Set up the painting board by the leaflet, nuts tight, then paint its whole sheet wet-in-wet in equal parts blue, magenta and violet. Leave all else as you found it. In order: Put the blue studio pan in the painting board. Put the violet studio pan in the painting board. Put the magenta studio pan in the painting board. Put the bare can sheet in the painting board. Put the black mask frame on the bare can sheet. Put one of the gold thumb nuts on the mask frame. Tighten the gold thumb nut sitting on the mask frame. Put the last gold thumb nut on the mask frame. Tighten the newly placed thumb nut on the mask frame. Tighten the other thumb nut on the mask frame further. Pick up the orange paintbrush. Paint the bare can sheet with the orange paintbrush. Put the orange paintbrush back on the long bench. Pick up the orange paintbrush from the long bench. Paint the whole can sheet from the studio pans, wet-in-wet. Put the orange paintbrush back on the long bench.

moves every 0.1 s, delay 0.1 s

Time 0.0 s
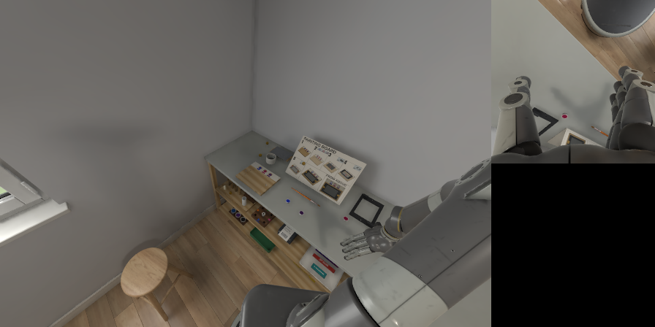C543 R635706324500600500401500513152t500408676i530590678m500590678r470590678e598552288

hold
B500500502
B500500507
B500500515
B500500523
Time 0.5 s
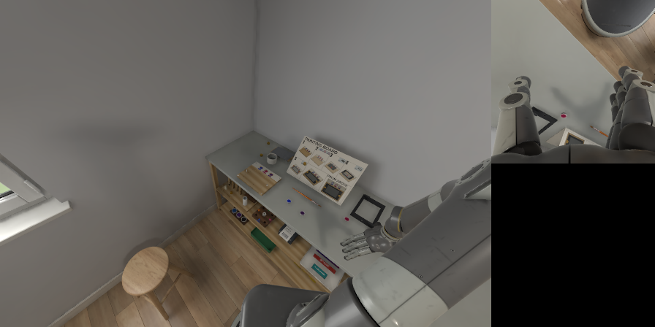C543 R635706324500600500401500513152t500408676i530590678m500590678r470590678e598552288

B500500530
R499500501 B500500537
B500500544
B500500550
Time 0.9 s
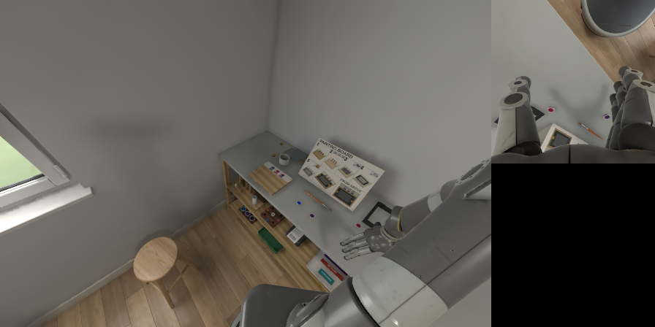C543 R635706324500600500401500513152t500408676i530590678m500590678r470590678e598552288

B500500555
B500500560
B500500565
B500500570
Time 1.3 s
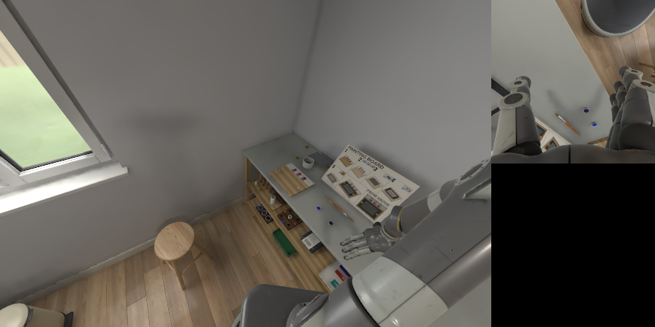C543 R635706324500600500401500513152t500408676i530590678m500590678r470590678e599552286

B500500574
R499500500 B500500577
B500500579
B500500581
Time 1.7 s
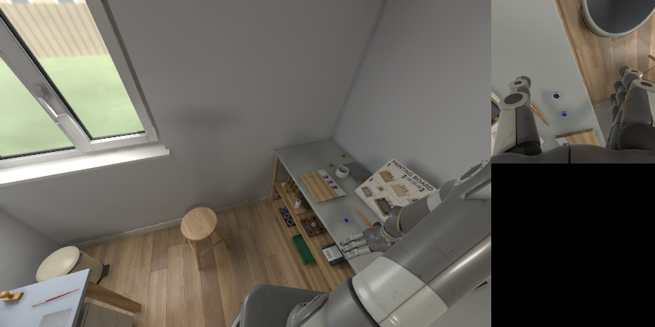C543 R634706324500600500401500513152t500408676i530590678m500590678r470590678e600552286

B500500582
B500500582
B500500582
B500500581
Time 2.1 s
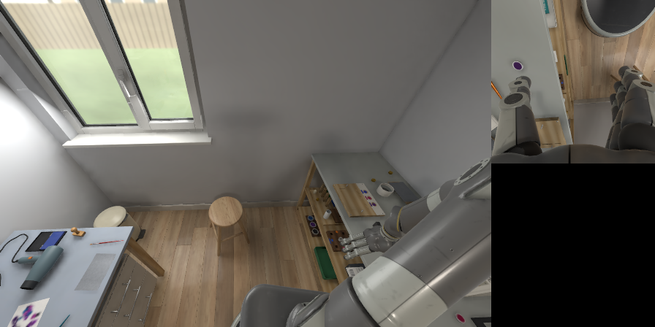C543 R634706324500600500401500513152t500408676i530590678m500590678r470590678e600552286

B500500580
B500500578
B500500574
B500500570
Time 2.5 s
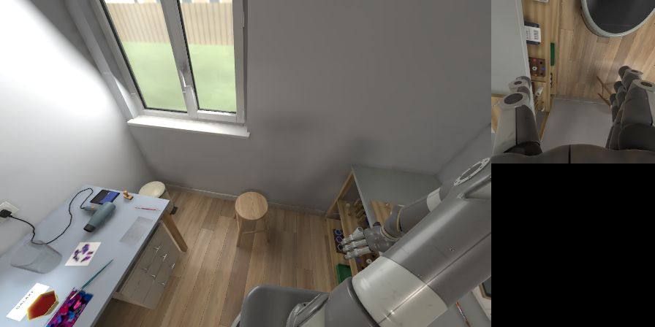C543 R634706324500600500401500513152t500408676i530590678m500590678r470590678e600552286

B500500566
B500500561
B500500556
B500500551
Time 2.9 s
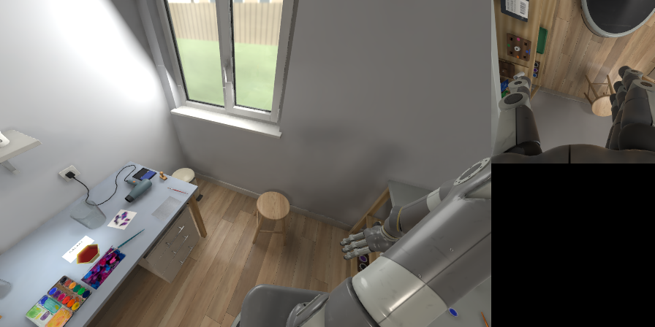C543 R634706324500600500401500513152t500408676i530590678m500590678r470590678e598552288

B500500545
B500500538
R501500499 B500500530
B500500523
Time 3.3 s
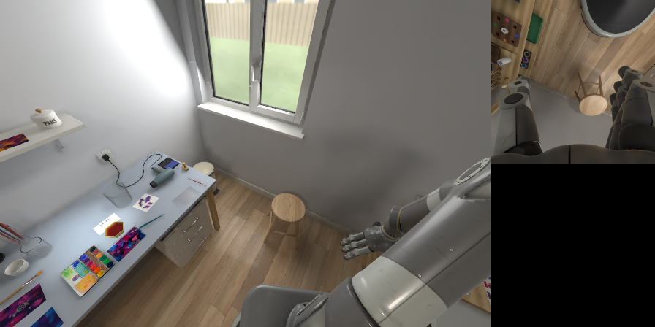C543 R635706324500600500401500513152t500408676i530590678m500590678r470590678e599552287

B500500516
B500500509
B501500502
B504500495
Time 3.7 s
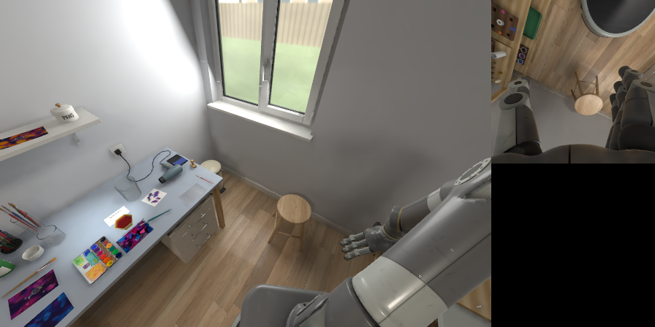C543 R635706324500600500401500513152t500408676i530590678m500590678r470590678e598552288

R501500500 B508500487
B513500479
R501500500 B517500473
B521499467
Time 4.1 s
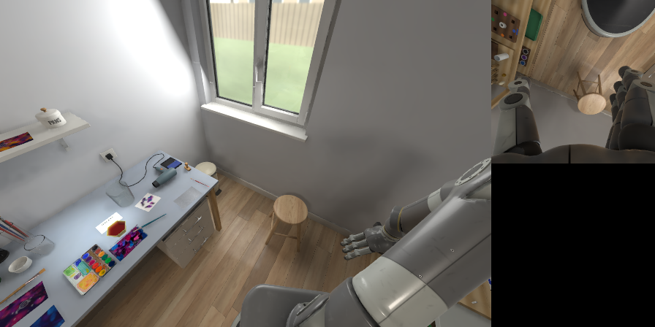C543 R635706324500600500401500513152t500408676i530590678m500590678r470590678e598552287

B526499460
B530499455
B534498449
R500500499 B537498443
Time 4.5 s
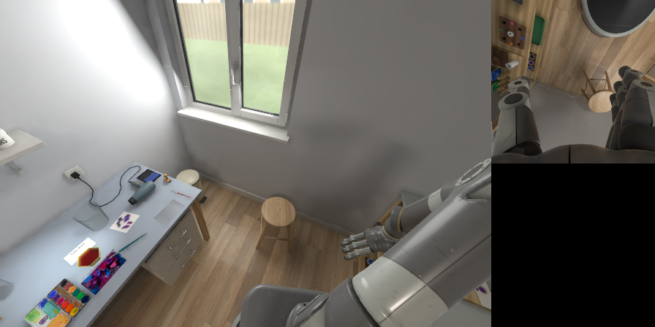C543 R635706324500600500401500513152t500408676i530590678m500590678r470590678e597552287

B540498440
B543497436
B546497431
R501500500 B548497428
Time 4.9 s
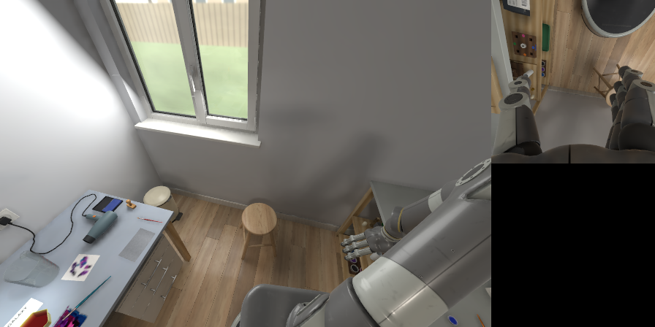C543 R635706323500600500401500513152t500408676i530590678m500590678r470590678e597552286

B550496425
B552496421
B553496421
B554496419
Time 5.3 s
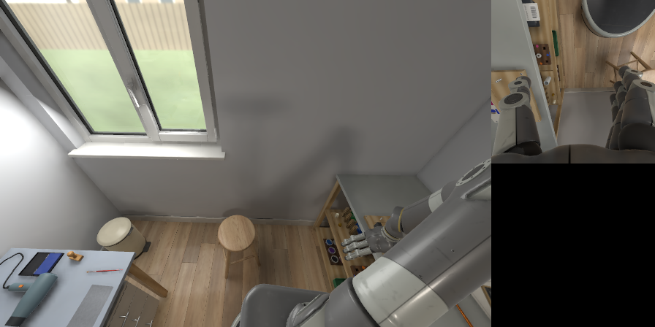C543 R635706323500600500401500513152t500408676i530590678m500590678r470590678e597552286

B555496418
B554495418
B554495418
B554496421
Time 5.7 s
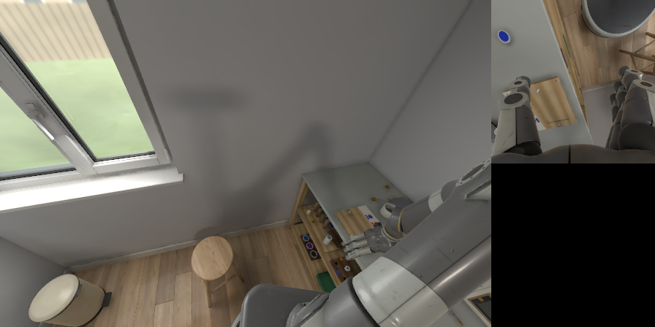C543 R635706323500600500401500513152t500408676i530590678m500590678r470590678e597552286

B553496422
B551496422
B549496426
B548496429
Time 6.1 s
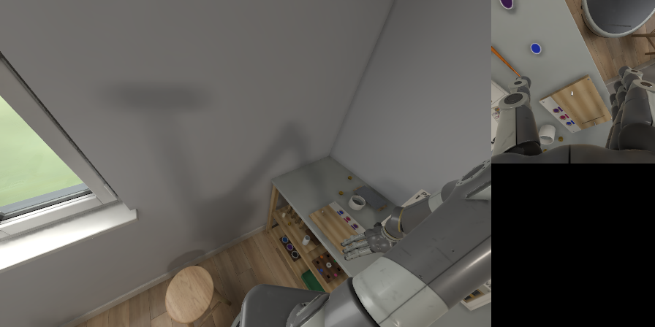C543 R635706323500600500401500513152t500408676i530590678m500590678r470590678e598552287

B545496433
B542497437
B539497443
B536497447
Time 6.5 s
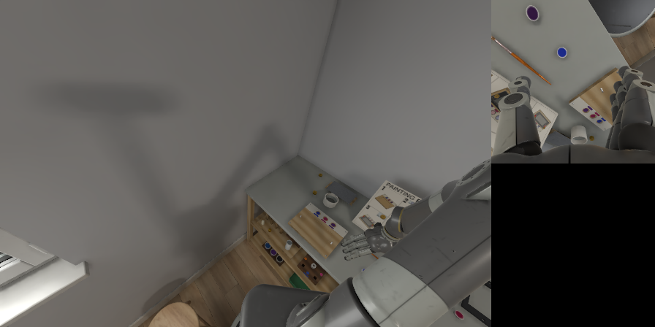C543 R635706323500600500401500513152t500408676i530590678m500590678r470590678e597552286

B532497453
R500500500 B528498460
B524498467
R499500500 B520498473
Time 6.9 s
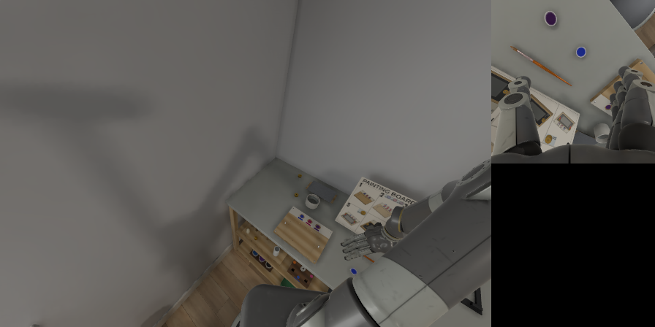C543 R635706323500600500401500513152t500408676i530590678m500590678r470590678e598552287

B515499479
B511499486
R499499500 B507499491
hold
